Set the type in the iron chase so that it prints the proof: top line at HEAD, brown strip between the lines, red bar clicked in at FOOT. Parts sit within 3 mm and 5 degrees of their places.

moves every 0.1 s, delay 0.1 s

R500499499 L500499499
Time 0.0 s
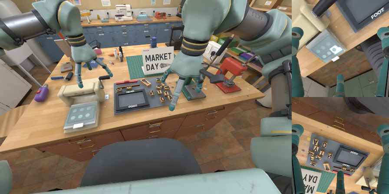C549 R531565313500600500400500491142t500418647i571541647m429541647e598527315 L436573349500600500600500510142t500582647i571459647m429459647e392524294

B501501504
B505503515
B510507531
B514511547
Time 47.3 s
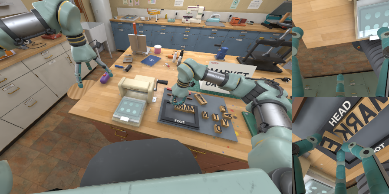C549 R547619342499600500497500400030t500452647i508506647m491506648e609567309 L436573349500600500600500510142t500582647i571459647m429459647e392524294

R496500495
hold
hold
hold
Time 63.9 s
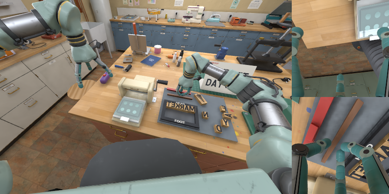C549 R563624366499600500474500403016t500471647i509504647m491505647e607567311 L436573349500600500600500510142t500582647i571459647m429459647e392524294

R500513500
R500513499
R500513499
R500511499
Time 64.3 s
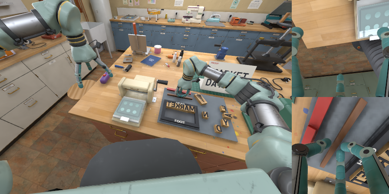C549 R563628366500600500474500403016t500471647i509504647m491505647e607569311 L436573349500600500600500510142t500582647i571459647m429459647e392524294

R500507500
R500504500
R500501499
hold
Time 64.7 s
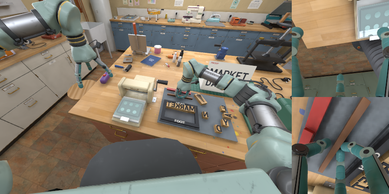C549 R563632367500600500474500403016t500471647i509505647m491505647e606571310 L436573349500600500600500510142t500582647i571459647m429459647e392524294

hold
R500493499
R500486499
R500476499
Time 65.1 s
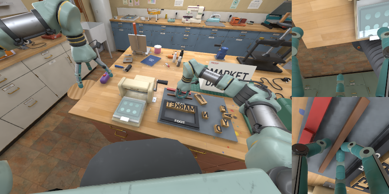C549 R563632367500600500474500403016t500471647i509505647m491505647e606571310 L436573349500600500600500510142t500582647i571459647m429459647e392524294

R500472498
R500477498
hold
R500495499
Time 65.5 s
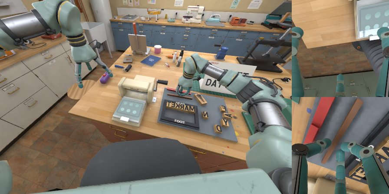C549 R563624367500600500474500403016t500471647i509505647m491505647e607567311 L436573349500600500600500510142t500582647i571459647m429459647e392524294

hold
hold
hold
R499504499500499500500
R499509499500498501500
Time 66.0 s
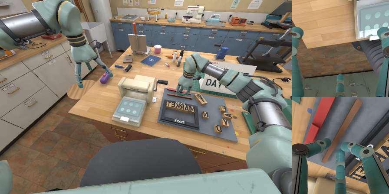C549 R563623367500600500474500403016t500471647i509505647m491505647e607566311 L436573349500600500600500510142t500582647i571459647m429459647e392524294

R500513499
R500514498
R500513499
R500513499
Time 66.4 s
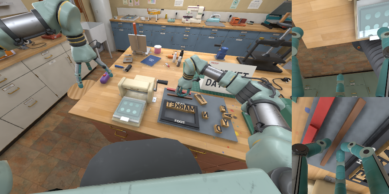C549 R563627367499600500476500403016t500471647i509505647m491505647e607568311 L436573349500600500600500510142t500582647i571459647m429459647e392524294

R500510499
R500507499
R500503500
hold
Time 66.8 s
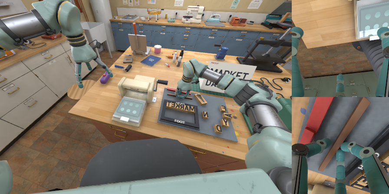C549 R563631367499600500476500403016t500471647i509505647m491505647e606571310 L436573349500600500600500510142t500582647i571459647m429459647e392524294

R500500499
hold
hold
hold
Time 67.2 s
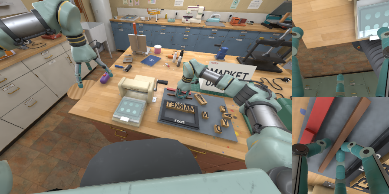C549 R563632367499600500476500403016t500471647i509505647m491505647e606571310 L436573349500600500600500510142t500582647i571459647m429459647e392524294

R500492499
R500486499
R500476499
R500472498
R500477498
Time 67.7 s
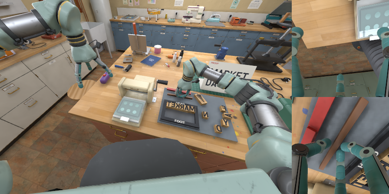C549 R563629367499600500476500403016t500471647i509505647m491505647e607569311 L436573349500600500600500510142t500582647i571459647m429459647e392524294

hold
hold
R499498499
hold
hold
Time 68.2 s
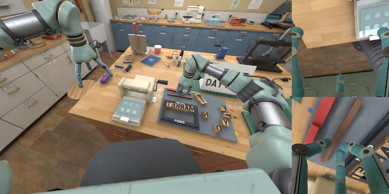C549 R563624367499600500476500403016t500471647i509505647m491505647e607566311 L436573349500600500600500510142t500582647i571459647m429459647e392524294

R500503499501499499500
R500508500
R500513500
R500514500
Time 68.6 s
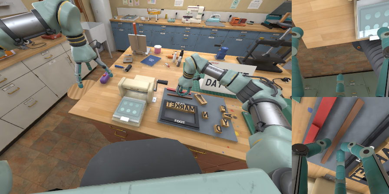C549 R563625367500600500477500403016t500471647i509505647m491505647e607566311 L436573349500600500600500510142t500582647i571459647m429459647e392524294

R500514499
R500512499
R500510499e495511501
R500507500
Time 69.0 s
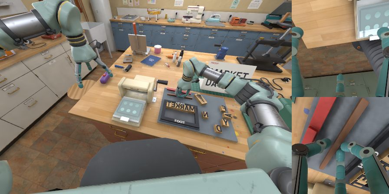C549 R563630367500600500477500403016t500471647i509505647m491505647e606569311 L436573349500600500600500510142t500582647i571459647m429459647e392524294

R500504500
hold
hold
hold
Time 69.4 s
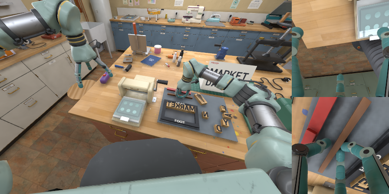C549 R563632367500600500477500403016t500471647i509505647m491505647e606571311 L436573349500600500600500510142t500582647i571459647m429459647e392524294

hold
R499493498
R500486498
R500477498
R500472499
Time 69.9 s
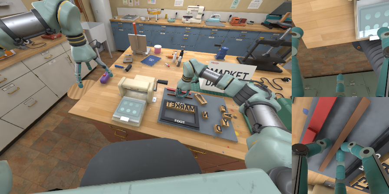C549 R563630367500600501477501403016t500471647i509505647m491505647e606571311 L436573349500600500600500510142t500582647i571459647m429459647e392524294

R500477499
hold
hold
hold
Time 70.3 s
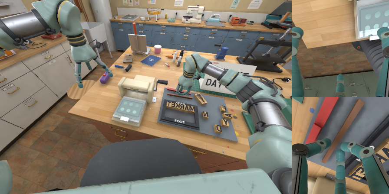C549 R563623367500600501477501403016t500471647i509505647m491505647e607566311 L436573349500600500600500510142t500582647i571459647m429459647e392524294

R500504498
R500509498499499500500
R500513497
R499514498
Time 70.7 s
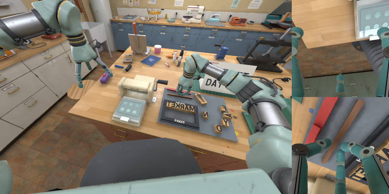C549 R563624367500600500477500403016t500471647i509505647m491505647e607567311 L436573349500600500600500510142t500582647i571459647m429459647e392524294

R499513498
R499513499
R500510499
R500508500
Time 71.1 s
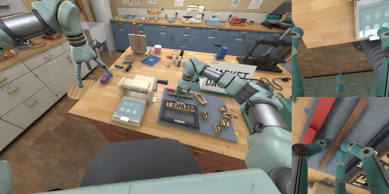C549 R563629367500600500478500402016t500471647i509505647m491505647e606570311 L436573349500600500600500510142t500582647i571459647m429459647e392524294

hold
hold
hold
hold
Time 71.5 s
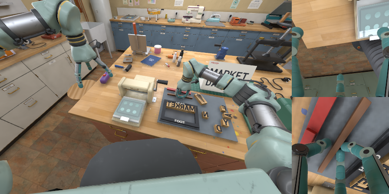C549 R563632367500600500478500403016t500471647i509505647m491505647e606571311 L436573349500600500600500510142t500582647i571459647m429459647e392524294

R500493499
R500486499
R500477499
R500472498
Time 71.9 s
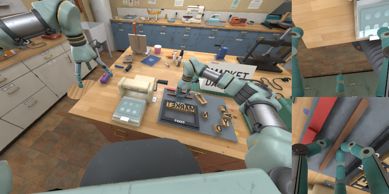C549 R563630367500600500478500403016t500471647i509505647m491505647e606570311 L436573349500600500600500510142t500582647i571459647m429459647e392524294

R500477498
hold
hold
hold
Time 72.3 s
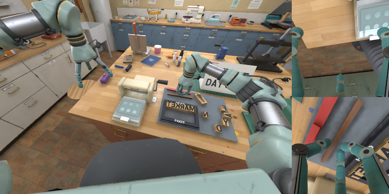C549 R563623367500600500478500402016t500471647i509505647m491505647e607566311 L436573349500600500600500510142t500582647i571459647m429459647e392524294

hold
R500504499501501500500
R500508499
R500513499
R500514499
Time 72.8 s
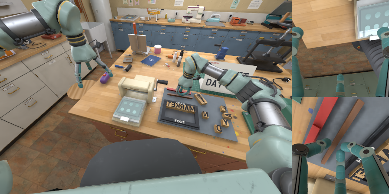C549 R563625367500600500477500403016t500471647i509505647m491505647e607567311 L436573349500600500600500510142t500582647i571459647m429459647e392524294

R499514499
R500513499
R500510499
R500508500
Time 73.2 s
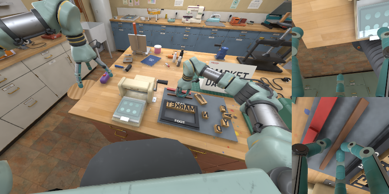C549 R563630367500600500477500403016t500471647i509505647m491505647e606570311 L436573349500600500600500510142t500582647i571459647m429459647e392524294

hold
hold
hold
hold
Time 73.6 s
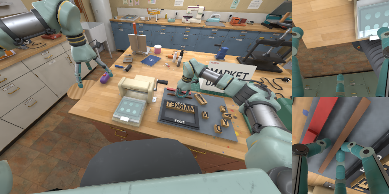C549 R563632368500600500477500403016t500471647i509505647m491505647e606571311 L436573349500600500600500510142t500582647i571459647m429459647e392524294

R500493498
R500486498
R500476498
R500472499
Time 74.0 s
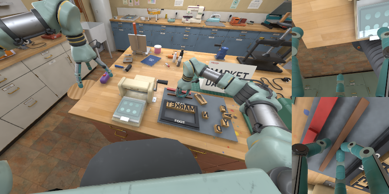C549 R563630368500600500477500403016t500471647i509505647m491505647e606570311 L436573349500600500600500510142t500582647i571459647m429459647e392524294

R500477499
R500487499
hold
hold
